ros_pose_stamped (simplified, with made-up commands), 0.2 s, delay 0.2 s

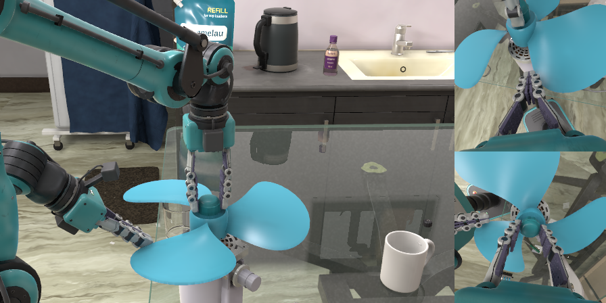R 452 -125 276, 0 0 -100, 86 -50 0, 41. L 331 -80 219, 67 -23 -71, -32 -95 0, 0. Camera -105 -754 769, 62 65 -43, 73 -69 1
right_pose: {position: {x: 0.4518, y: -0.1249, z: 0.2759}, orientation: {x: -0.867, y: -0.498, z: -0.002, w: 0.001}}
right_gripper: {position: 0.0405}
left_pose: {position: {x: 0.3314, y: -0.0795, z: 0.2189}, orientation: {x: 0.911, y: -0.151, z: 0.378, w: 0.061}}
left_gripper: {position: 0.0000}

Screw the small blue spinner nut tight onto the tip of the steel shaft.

right_pose: {position: {x: 0.4527, y: -0.1252, z: 0.2784}, orientation: {x: -0.869, y: -0.495, z: -0.002, w: 0.001}}
right_gripper: {position: 0.0597}
left_pose: {position: {x: 0.3325, y: -0.0768, z: 0.2203}, orientation: {x: 0.911, y: -0.152, z: 0.378, w: 0.062}}
